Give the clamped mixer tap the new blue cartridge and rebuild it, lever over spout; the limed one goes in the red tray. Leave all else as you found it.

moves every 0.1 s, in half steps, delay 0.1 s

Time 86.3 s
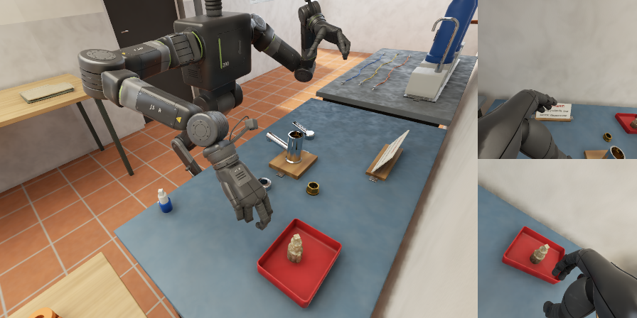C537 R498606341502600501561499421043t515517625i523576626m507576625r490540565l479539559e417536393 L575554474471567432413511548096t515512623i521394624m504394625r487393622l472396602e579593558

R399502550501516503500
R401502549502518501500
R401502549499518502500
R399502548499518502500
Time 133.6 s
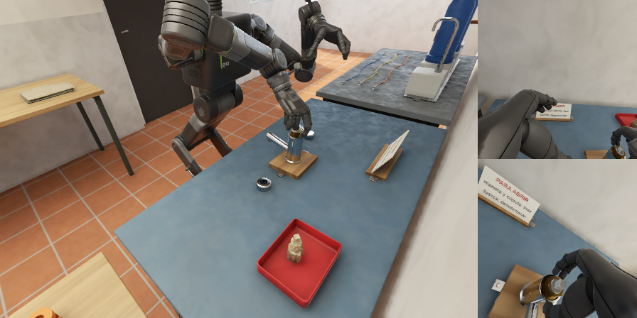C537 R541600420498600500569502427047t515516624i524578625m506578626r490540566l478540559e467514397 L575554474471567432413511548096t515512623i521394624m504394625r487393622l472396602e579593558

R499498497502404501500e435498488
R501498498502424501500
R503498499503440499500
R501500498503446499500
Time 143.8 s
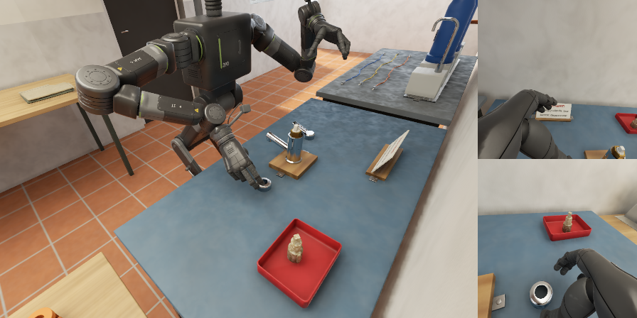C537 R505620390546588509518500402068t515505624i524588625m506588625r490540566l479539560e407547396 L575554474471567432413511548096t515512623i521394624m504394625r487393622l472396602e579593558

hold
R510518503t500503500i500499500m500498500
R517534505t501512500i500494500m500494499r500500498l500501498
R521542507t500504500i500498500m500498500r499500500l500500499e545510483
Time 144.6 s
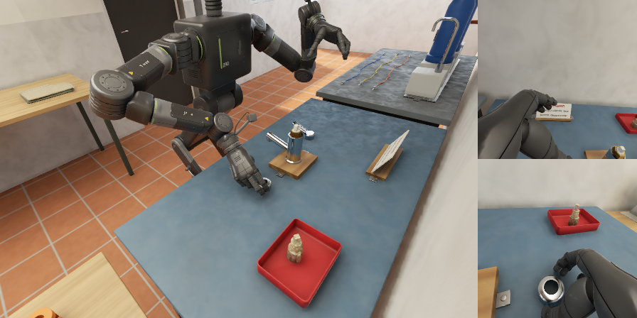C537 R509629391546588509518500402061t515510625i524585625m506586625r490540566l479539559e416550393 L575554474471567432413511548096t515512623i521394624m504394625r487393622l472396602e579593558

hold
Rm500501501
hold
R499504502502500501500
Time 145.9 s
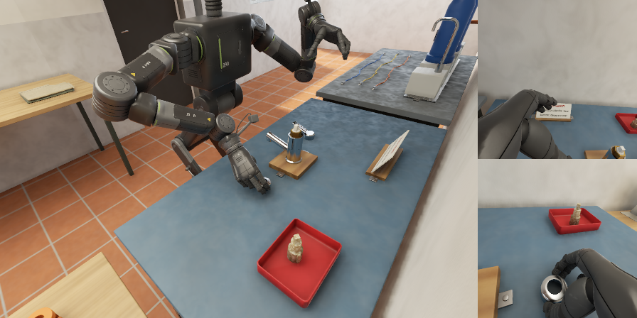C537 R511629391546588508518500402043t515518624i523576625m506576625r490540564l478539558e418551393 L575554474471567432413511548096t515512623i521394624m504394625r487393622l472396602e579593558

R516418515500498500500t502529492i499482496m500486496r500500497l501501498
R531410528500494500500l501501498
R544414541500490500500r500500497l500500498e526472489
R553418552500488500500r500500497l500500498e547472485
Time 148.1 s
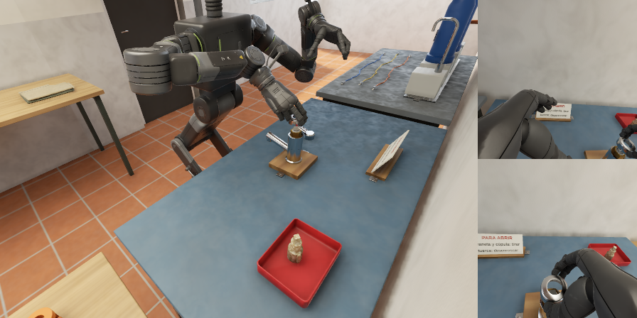C537 R540588419544588517538499408042t514518624i524575626m507576625r490543556l478542551e446535389 L575554474471567432413511548096t515512623i521394624m504394625r487393622l472396602e579593557

R499498502
hold
R499500502
R500506500
R500514500501500503500
R503518499
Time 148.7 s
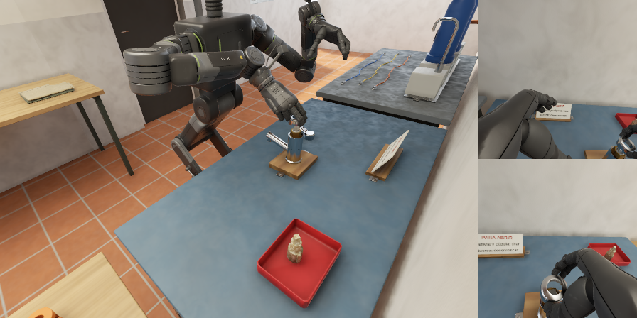C537 R540588419544588517538499408042t514518624i524575626m507576625r490543556l478542551e446535388 L575554474471567432413511548096t515512623i521394624m504394625r487393622l472396602e579593557

R503518499e504502499
R500522500e508504502
R499526502t503522495m500492498
R499528502
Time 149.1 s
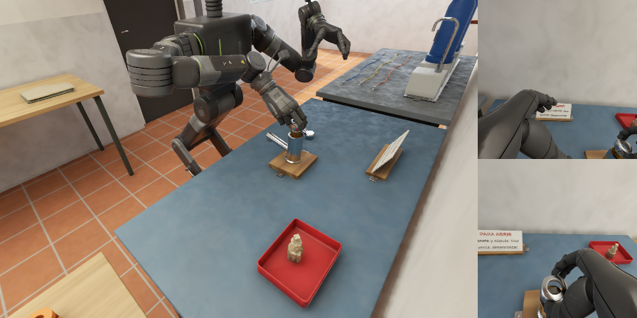C537 R540592419543588518538500408042t514518624i524575626m507576625r490543556l478542551e447536388 L575554474471567432413511548096t515512623i521394624m504394625r487393622l472396602e579593557

R500528500
R500522500t503523495i498487497m499491498
R499516502t503526494i498485497m499490498
Rt503528493i498484496m499488497
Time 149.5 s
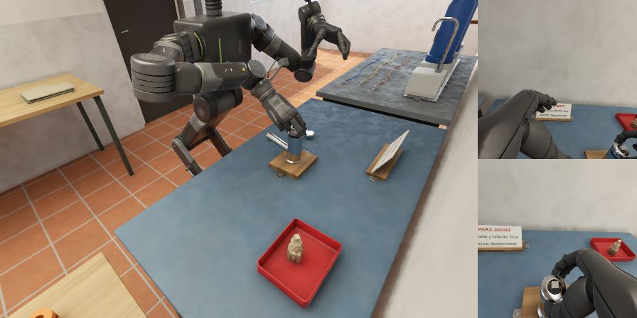C537 R540598419543588518538500408042t515518624i524575626m507576625r490543556l478542551e448540388 L575554474471567432413511548096t515512623i521394624m504394625r487393622l472396602e579593558

R500502500t503530492i498483496
Rm500487496
hold
Rt503526493i498485496m500489497
Rt504532491i498482496m500487496
R497500501502502501500t504534490i498481495m499486496
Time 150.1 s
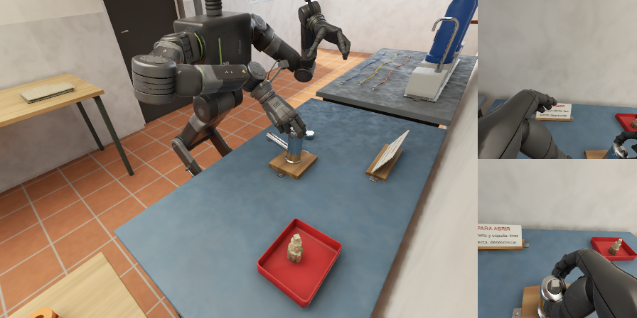C537 R540599419543588518538500408042t515518624i524574625m507575625r490543556l478542551e448540388 L575554474471567432413511548096t515512623i521394624m504394625r487393622l472396602e579593558

R497502501
R499506502500500500500t503535489
R499510502t503537488i497479495m500484495
R499514502t504541485i497477494m500482494
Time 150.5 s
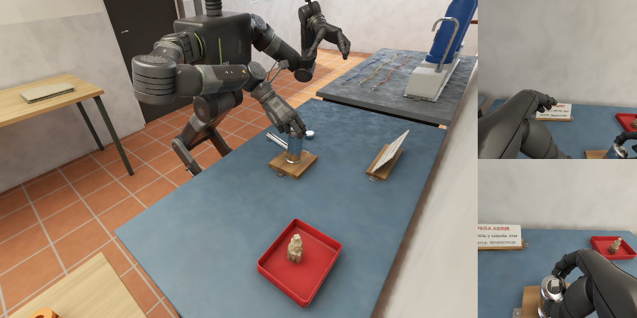C537 R540599419543588518538500407042t515518624i524574625m506575625r490543556l478542551e448540388 L575554474471567432413511548096t515512623i521394624m504394625r487393622l472396602e579593558

R500518500t505545482i497475492m499480493
R500522500t505547481i497474492m499479493
R500526500
R499528502t504546481i497475493m499478492
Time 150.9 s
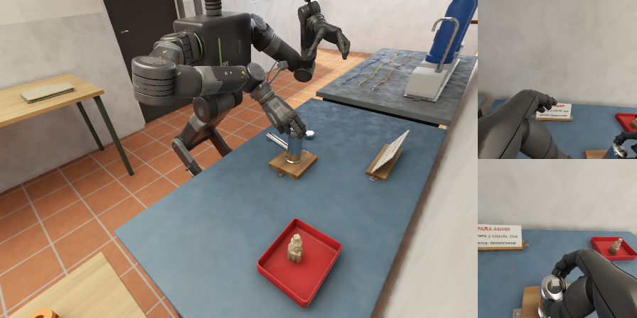C537 R540599419544588518538499408041t516519624i524574625m507575625r490543556l478542551e448541388 L575554474471567432413511548096t515512623i521394624m504394625r487393622l472396602e578593558

R499532502
R499534502
R499536502
R499538502
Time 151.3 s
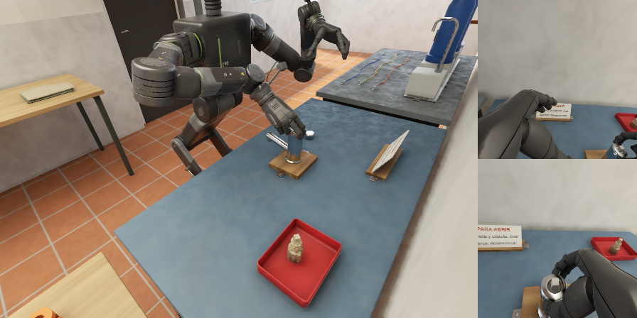C537 R540600419545588517538498408041t518518624i524574625m507574624r490543556l478542551e447542388 L575554474471567432413511548096t515512623i521394624m504394625r487393622l472396602e578593558

R499540502
hold
hold
hold
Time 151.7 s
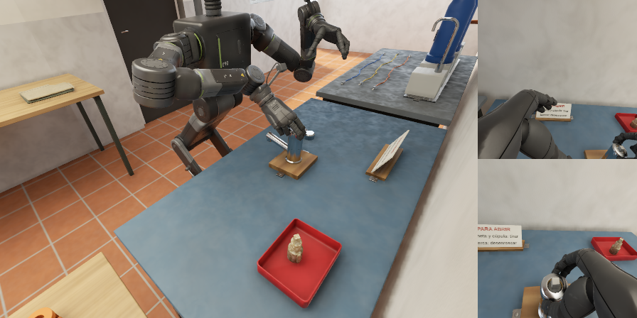C537 R540601419545587517538498408040t519518624i524574625m507574623r490543556l478542551e447543388 L575554474471567432413511548096t515512623i521394624m504394625r487393622l472396602e578593558

R499524502t500542484i498478494m499482495e512502502
R499514502t500538487i498480495m499484496e510496501
R499504502t499536489i498482496m499485497e504492499
R499498502t499534489i497483496m499486497
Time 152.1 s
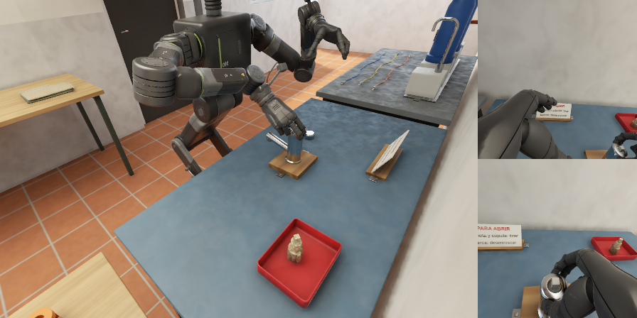C537 R540601419545588517538499408040t519518624i525573625m507574623r490543556l478542551e448542388 L575554474471567432413511548096t515512623i521394624m504394625r487393622l472396602e579593558

R499494502t499533490
R499490502t500532491i498484497
Rt500528493i498485497m500488497
Rt501530491i498484496m500486496
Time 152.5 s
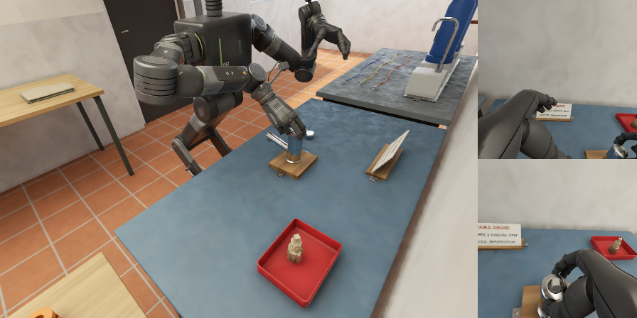C537 R541600419543589517538500407041t517518624i524574625m506575624r490543556l478542551e449541388 L576554474471567432413511548096t515512623i521394624m504394625r487393622l472396602e579593558

R497492501i498484496
hold
Rt502530492m500486497
Rt501515498i499492499m500493499
Rt499500500i499500500m500499500
Rt500499500i500501500m500501500
Rt500499500i500501500m500501500
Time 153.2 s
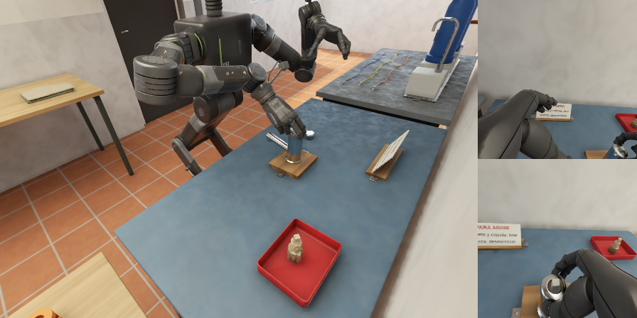C537 R540600419543589517538500407043t517517625i524575626m506575625r490543556l478542551e448540388 L575554474471567432413511548096t515512623i521394624m504394625r487393622l472396602e579593558

Rt500499500i500501500m500502500
Rt500498500i500502500m500502500
R499490502t499492499i500508499m500509500r500498503l501498502
R500476500t499491499i500511499m500511500r500497504l501498503
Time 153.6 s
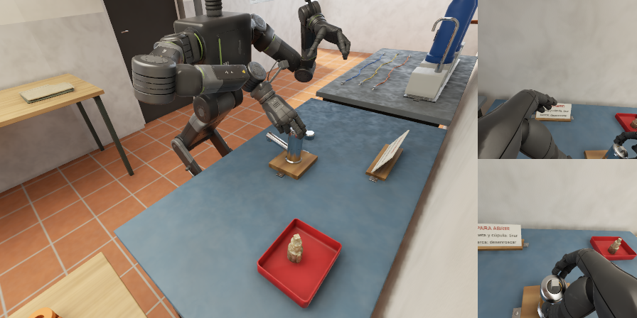C537 R540599419543588518538500407047t517515625i524577626m506578625r490543556l478542551e448540388 L575554474471567432413511548096t515512623i521394624m504394625r487393622l472396602e579593558

R500458500i500507499m500508500r500498506l501498506
R499440502t499498500i500503500m500502500l500499505
R503428509500498500500i500499500m500498500r500500503l500499503e501458504
R511424520500494500500r500500502l500500502e511454505
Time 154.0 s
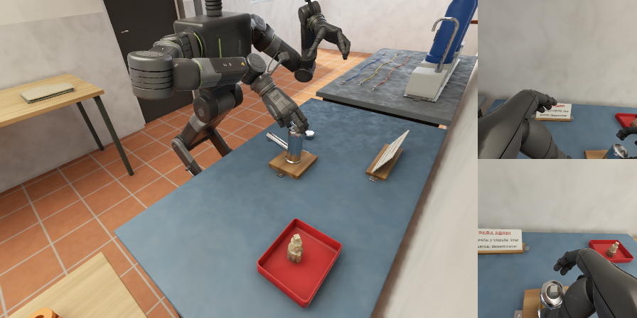C537 R540591419543588518538500407065t516507624i524586625m506588625r490541562l479539556e447537388 L575554474471567432413511548096t515512623i521394624m504394625r487393622l472396602e579593558

R520440529501486498500r500500502l500500502e513466506
R524476537503476497500r500500502e508490500
R527512542506468495500r500500502
R531540547506466495500
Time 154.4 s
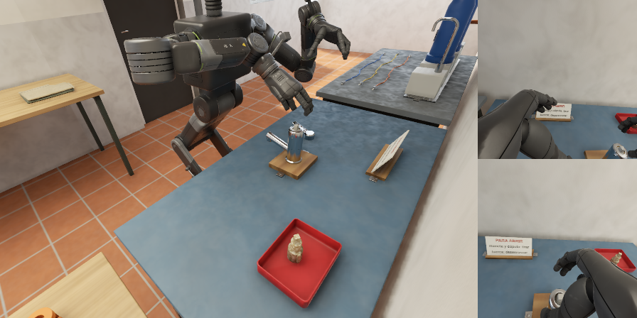C537 R543580424543588521544500410063t515508624i524586625m506586625r490541564l478539558e449530389 L575554474471567432413511548096t515512623i521394624m504394625r487393622l472396602e579593558

R536554553504466493500r500500501l501500501
R537560556504466493500
R537564557506464494500e537536503
R539564558506464495500
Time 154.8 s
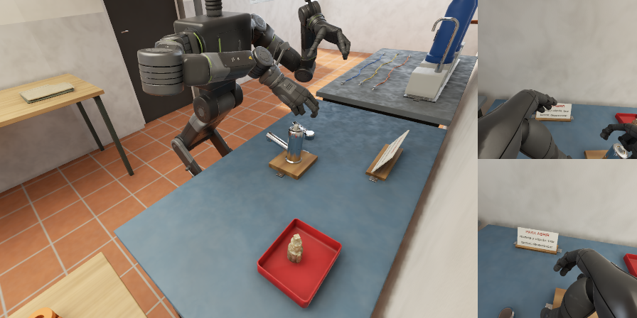C537 R551590436539585535566501425063t515508624i524586625m506586625r490540566l479539560e454537389 L575554474471567432413511548096t515512623i521394624m504394625r487393622l472396602e579593558

R539564558504464495500
R539564556504466493500
R533568550506468494500
R527574542506472495500
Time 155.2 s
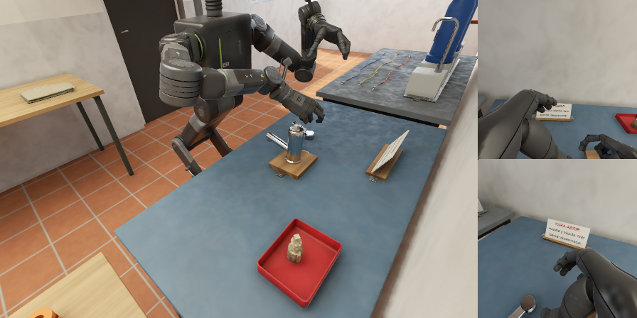C537 R558603448531583547583501444063t515508624i524586625m506586625r490540566l479539560e463545391 L575554474471567432413511548096t515512623i521394624m504394625r487393622l472396602e579593558

R518576529503482497500e529548515
R512572516501492498500
R504554508
R499528502
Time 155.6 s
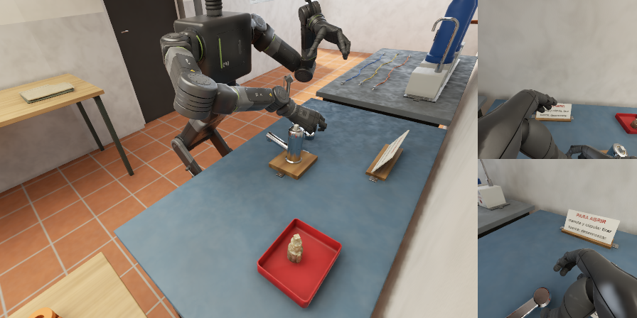C537 R563618455525581553590500457063t515508624i524586625m506586625r490540566l479539560e469555394 L575554474471567432413511548096t515512623i521394624m504394625r487393622l472396602e579593558

hold
hold
R503514511t500503500i500498500m500498500
R506530521t500508500i500495500m500497500l500500499
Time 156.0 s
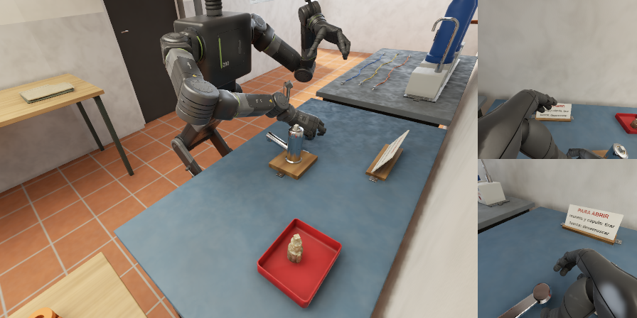C537 R563621455526581553590500457063t515508624i524586625m506586625r490540566l479539560e469558394 L575554474471567432413511548096t515512623i521394624m504394625r487393622l472396602e579593558

R509538526t500502500i500498500m500498500l500500499
R507534523500502500500l499500500
R506528521l500500501
R503520516e512518510
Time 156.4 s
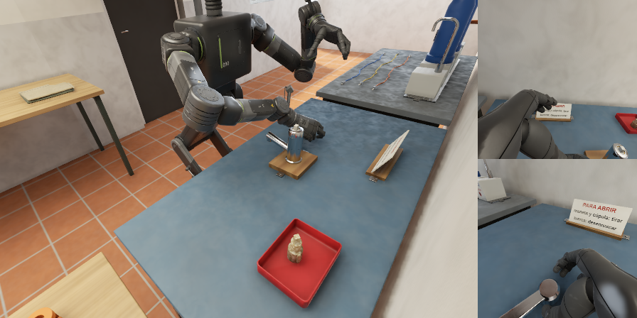C537 R564628459526581553590500456057t515511624i524583625m506583625r490540566l479539559e472565397 L575554474471567432413511548096t515512623i521394624m504394625r487393622l472396602e579593558

R504510508l501500500
hold
Rm500501501
R497502501
hold
Rt500506500i500494500m500495500
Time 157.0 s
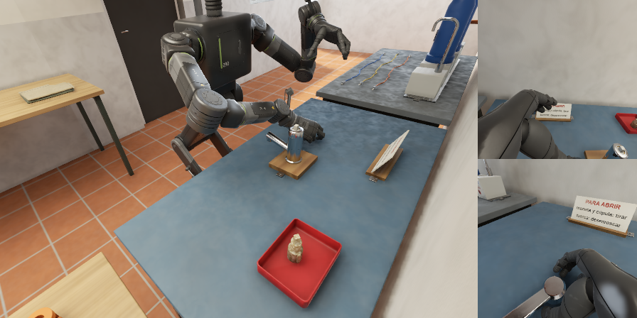C537 R565630461526581553590500456058t515510624i524583625m507583625r490540566l479539560e473567398 L575554474471567432413511548096t515512623i521394624m504394625r487393622l472396602e579593558

Rt500512500i500488500m500489500
Rt500512500i500488500m500488500
Rt500511500i500488500m499488500
Rt500499500i500501500m499495500
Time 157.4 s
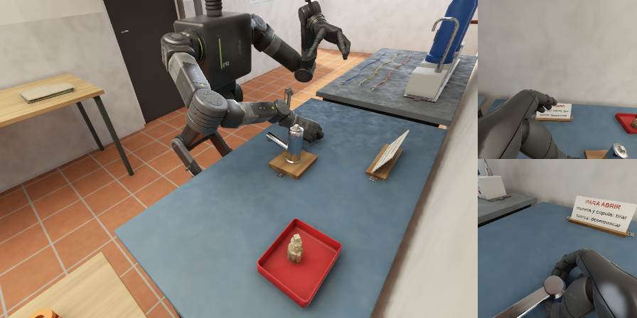C537 R565630461526581553590500456038t515520624i524573625m507574625r490540566l479539560e473567398 L575554474471567432413511548096t515512623i521394624m504394625r487393622l472396602e579593558

Rt501511498i499496499m499496499r500500499l500500499
R497502501t502526492i498490497m499491496r500500497l500500497
R497498501t504536488i498484496m499486495
R496484499t504532489i498483496m499485495r500500497
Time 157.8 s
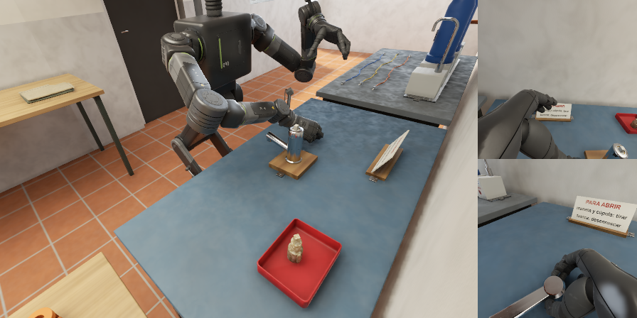C537 R565630461526581553590500456035t515523624i524572625m506573625r490540564l479539558e473567398 L575554474471567432413511548096t515512623i521394624m504394625r487393622l472396602e579593558

R497462497t504533488i498480495m499481494r500500497l501501497
R493438487t503526492i498483496m500485495
R486420477500496500500t502523493i498486496m500487496r500500497e482428476
R477414459500494500500t503528491i498485496m500486495r500500497l500500498e467410471
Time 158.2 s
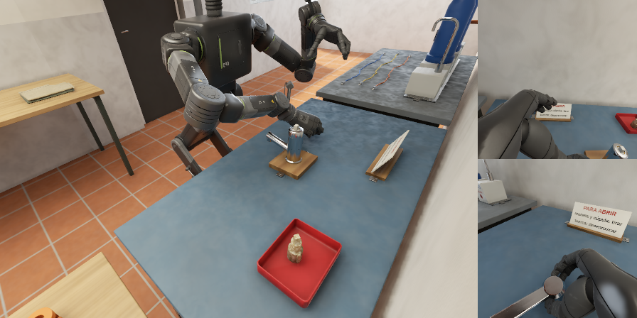C537 R564622460526581553590500456034t515522624i524571625m506572625r490540561l479540555e473563397 L575554474471567432413511548096t515512623i521394624m504394625r487393622l472396602e579593558

R467418444500490500500t503532489i498483495m500485495l500500498e451400470
R461422431500488500500t504535487i498482495m500483494r500501497l500500498e439394475
R457424428502488501500l500501498e438384485
R465432439502490501500
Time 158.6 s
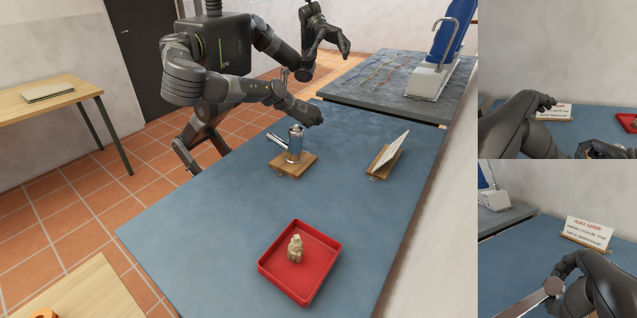C537 R557605448522581554593500462034t514522624i524571625m507571625r491541558l479540552e463544391 L575554474471567432413511548096t515512623i521394624m504394625r487393622l472396602e579593558

R473450452500492500500r499501499
R480464464499494502500
R483470474499494502500
R484470476500494500500r500502499l500501499e520384542
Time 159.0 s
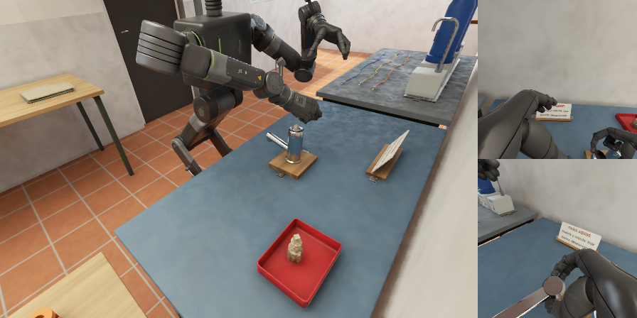C537 R552596439519581556594501467034t514523624i524571625m507572625r490542556l479541551e455525391 L575554474471567432413511548096t515512623i521394624m504394625r487393622l472396602e579593558

R490472472498498499500e501426525
R488472471498500499500e461508492
R484478478501496503500e440558471
R481478480
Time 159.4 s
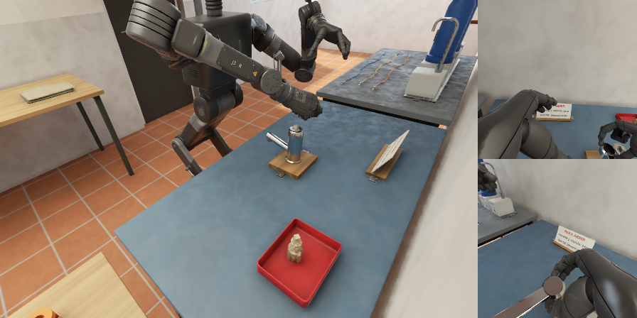C537 R550591434519581556595500468034t514523624i524571625m507572625r490543556l478542550e453513394 L576554474471567432413511548096t515512623i521394624m504394625r487393622l472396602e579593558

R487476481502496501500
R489476482500496500500
R486478477500496500500
R476472461500492500500
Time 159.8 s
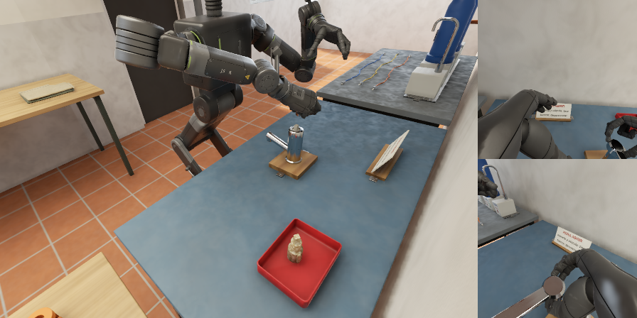C537 R547586429516581557596501472034t514523624i524571625m507572625r490543556l478542550e444521391 L575554474471567432413511548096t515512623i521394624m504394625r487393622l472396602e579593558

R466468441502490501500
R469494446500492500500
R480534469500496500500
R495542490500498500500
